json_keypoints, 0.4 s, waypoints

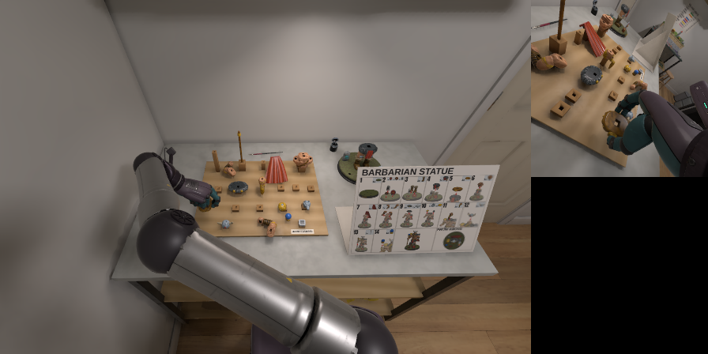R 507 351 79, 0 -1 -100, 0 -100 1, 46, tips 15 16 124, 24 76 125, 7 76 125, -10 41 58, -21 40 53. Base. Camera 21 154 759, 66 -2 -75, -3 -100 0
{"arm": {"points": [507.0, 351.8, 198.8, 507.3, 384.0, 78.6, 507.4, 318.3, 79.0], "thumb": [15.2, 15.6, 124.4], "index": [23.6, 76.0, 125.4], "middle": [6.5, 76.5, 124.9], "ring": [-9.7, 40.6, 57.8], "little": [-21.5, 40.3, 52.7]}, "base": [0.0, 0.0, 0.000]}

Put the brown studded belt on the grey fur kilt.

{"arm": {"points": [510.0, 342.3, 201.0, 509.6, 366.9, 80.8, 511.0, 316.2, 81.1], "thumb": [16.2, 30.6, 122.4], "index": [23.6, 68.0, 124.4], "middle": [6.4, 68.9, 123.1], "ring": [-9.8, 41.5, 56.6], "little": [-21.2, 40.9, 51.8]}, "base": [0.0, -0.1, 0.000]}
